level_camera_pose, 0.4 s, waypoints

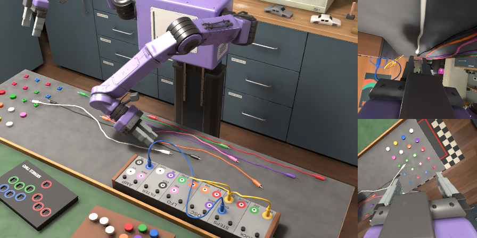R -556 715 1464, -34 90 -26, -60 0 80, 94. L -95 926 1068, 76 57 -32, 39 0 92, 20. Base. Camera 972, 0 62 79, 100 0 0
R361679616466590474440500580094 L476731517576557468539500592020 B500500500

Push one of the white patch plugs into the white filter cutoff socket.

L486737513576557470536500593020
